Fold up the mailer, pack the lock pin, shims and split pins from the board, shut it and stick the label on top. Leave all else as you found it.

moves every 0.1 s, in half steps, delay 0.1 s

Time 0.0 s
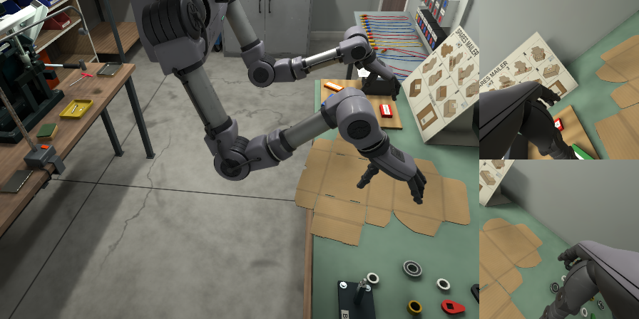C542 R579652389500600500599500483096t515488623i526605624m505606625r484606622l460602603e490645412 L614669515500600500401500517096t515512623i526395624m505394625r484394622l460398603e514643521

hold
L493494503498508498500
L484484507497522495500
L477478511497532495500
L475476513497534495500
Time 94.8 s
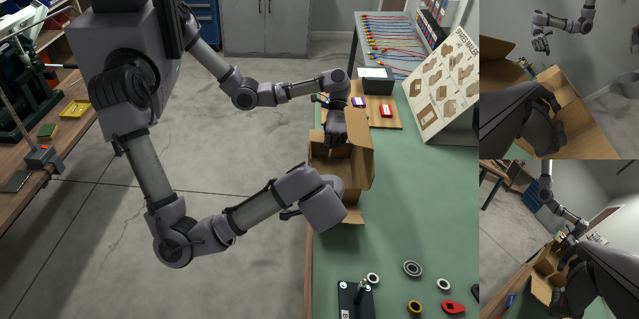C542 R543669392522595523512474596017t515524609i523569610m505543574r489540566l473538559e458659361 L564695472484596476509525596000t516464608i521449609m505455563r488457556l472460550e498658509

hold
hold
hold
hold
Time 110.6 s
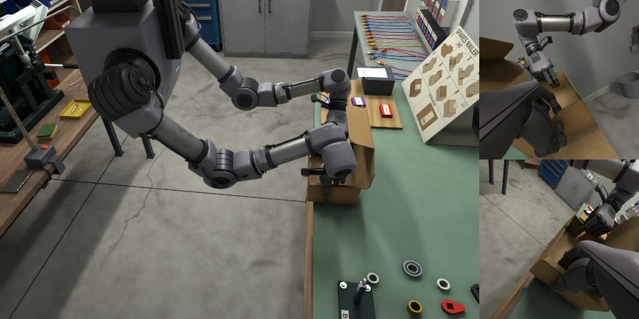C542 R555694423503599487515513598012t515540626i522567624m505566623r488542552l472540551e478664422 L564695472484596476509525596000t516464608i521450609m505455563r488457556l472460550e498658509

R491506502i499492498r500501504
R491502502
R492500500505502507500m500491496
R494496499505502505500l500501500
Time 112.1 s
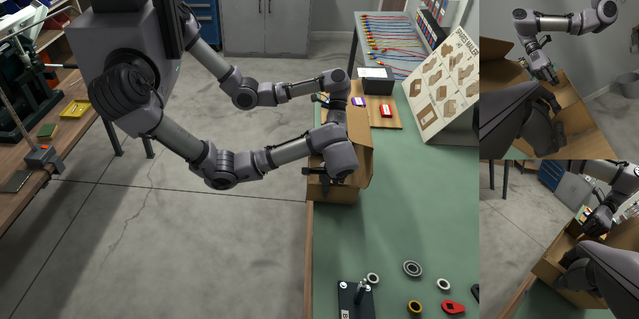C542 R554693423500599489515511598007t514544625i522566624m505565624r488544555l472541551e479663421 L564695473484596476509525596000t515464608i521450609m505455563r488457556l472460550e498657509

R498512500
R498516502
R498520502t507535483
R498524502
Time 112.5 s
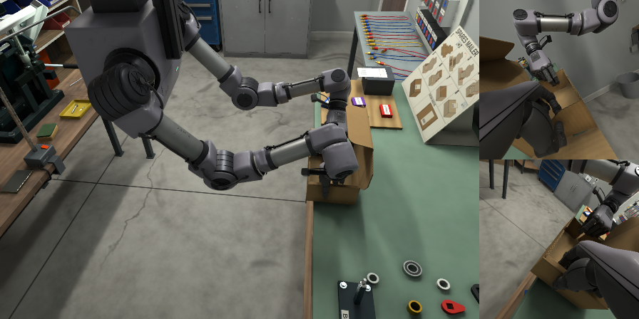C542 R554693423501599489515511598007t514544625i522565624m505565623r488543555l472541551e479664421 L564695473484596476509525596000t515464608i521450609m505455563r488457556l472460550e498657509

R498530502t506536482i500493498m500492497
R496536501
R496540499
R496542499 Lt503493498i500507497
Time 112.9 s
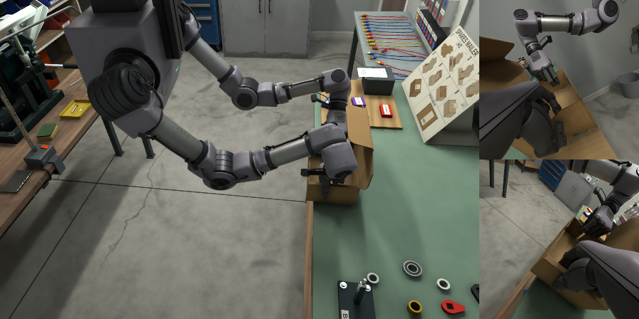C542 R554694423502599489514511598007t514543625i522565624m505564623r488543554l472541551e478664421 L564695472484596476509525596000t515464608i521450609m505455563r488457556l472460550e498657509

R496544499
R496546499
hold
R498502502500500500500 L498500502500500500500
hold
L498502502
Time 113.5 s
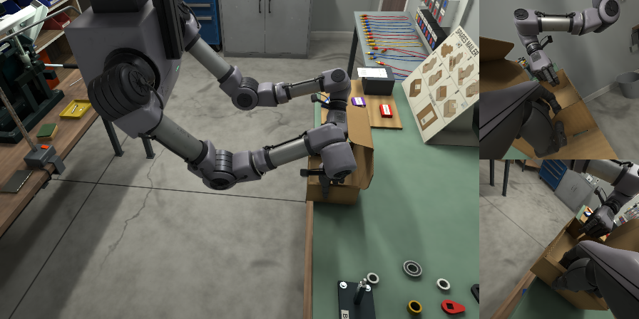C542 R554694423504599488514512598005t515544625i522565624m505564623r488544555l472541551e478664422 L564695473484596477509525596000t516464608i521450609m505455563r488457556l472460550e498658509

hold
hold
hold
L494508501
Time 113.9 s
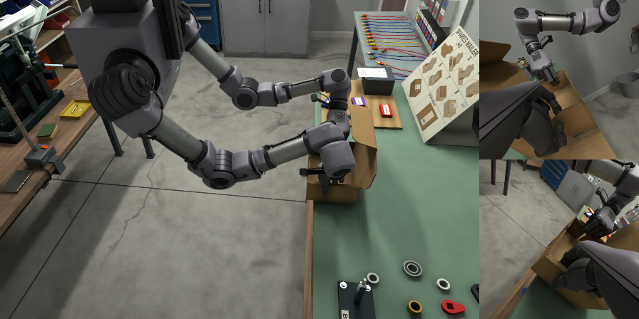C542 R554693423504599487513512598004t515546625i522565624m505564623r488544556l472541551e478664422 L564694473484596477509525596000t515464609i521450609m505455563r488457556l472460550e498657509

L492512500498500502500
Rt504533483 L492514500
L492512500500500502500
hold
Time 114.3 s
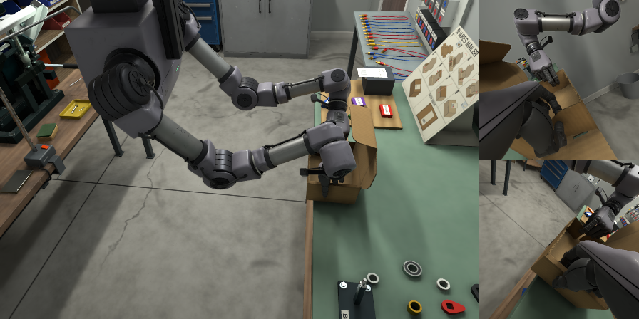C542 R554693423504599487513512598004t515546625i522565624m505564623r488544556l472541551e478664422 L564695473484596476509526596000t515464608i521450609m505455563r488457556l472460550e498658509

hold
hold
R500510502504506509500
R500516502503510515500
R500524500503508513500t505534483
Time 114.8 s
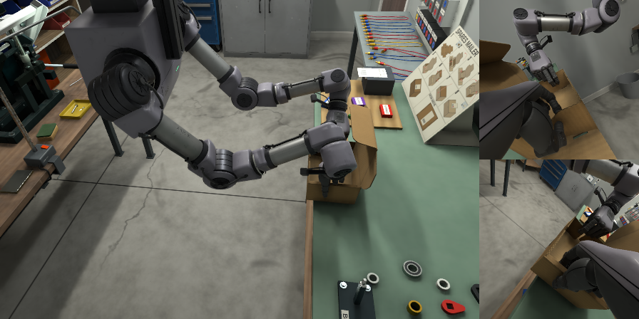C542 R554693423502599488514512598004t514545625i522564624m505563623r488544555l472541551e478664422 L564695472484596476509526596000t515464608i521450609m505455563r488457556l472460550e498658509

R498530500t505536482m500494497
hold
hold
R498534498t505534484i500497499m500496498
R498536498t504530487i500499500m500498499
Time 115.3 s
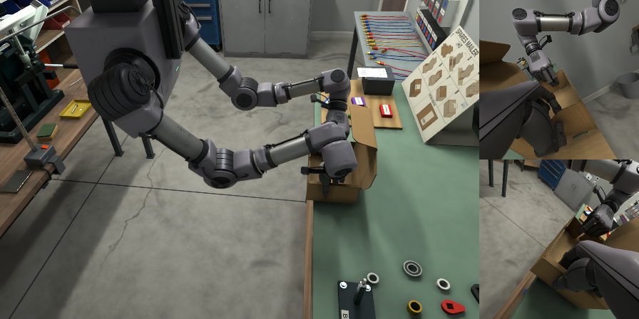C542 R554694424501599488515512598004t514544625i522563623m505562622r488543554l472541551e478663422 L564695472484596476509526596000t515464608i521450609m505455563r488457556l472460550e497658509

R498540498t504528488i500501500m500499499
R497544497t503526489m500500499
R497546497t503525490i500501500m500501500
R498500502500500500500t502524491i500501501 L498500502500500500500
hold
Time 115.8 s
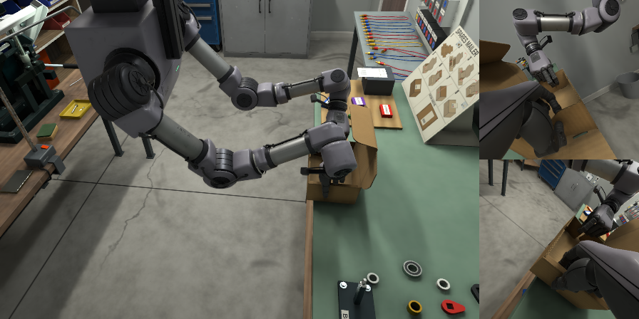C542 R554694424503599487515512598007t515542626i522564623m505563622r488543554l472541551e478664423 L564695472484596476509526596000t515464608i521450609m505455563r488457556l472460550e497658509

R499504504t502521492i500499500m500498500
Ri500497499m500497499
hold
Rt502519492i500498499 L498504500
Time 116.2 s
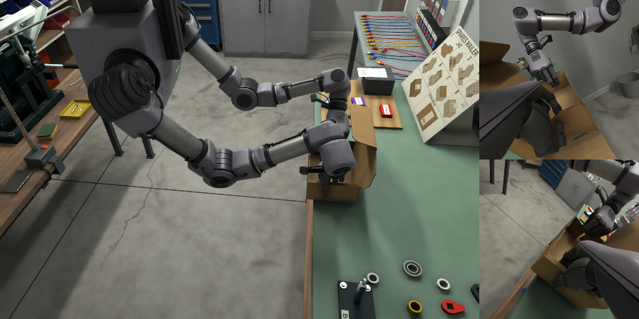C542 R554693424504599487514513598005t515545625i522566624m505565623r488544556l472541551e478664423 L564695473484596476509525596000t515464609i521450610m505455563r488457556l472460550e498658509

Rt501518493 L496508499
Ri500499500 L494512501500500502500
Rm500498500 L494512501
hold
Rt502517493
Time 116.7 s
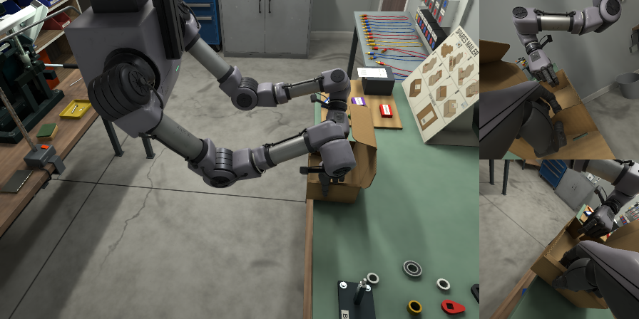C542 R554693424504599487515513598006t515545625i522566624m505565623r488544556l472541551e478664423 L564695473483596476509525596000t515464608i521450610m505455563r488457556l472460550e498658509

Rm500498499 Li499508495
hold
R498508502504506509500t501517494
R495512503505510513500
R494520501505508513500
R494526501502506509500t503520493i500501500m500499500
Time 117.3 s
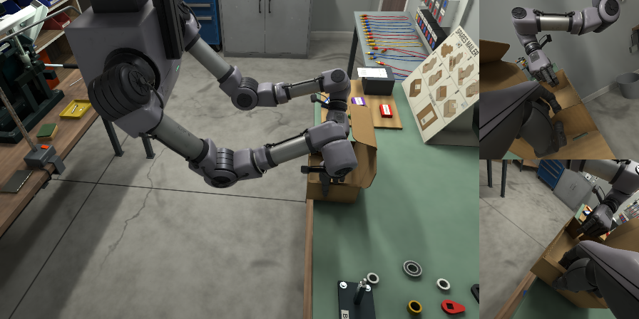C542 R554693424500599488517512598007t514543625i522566624m505565623r488544555l472541551e479663423 L564695473483596477509525596000t515464608i521450609m505455563r488457556l472460550e498658509

R494532499t503521492m500501500
R494538499
R493538496
R493538496
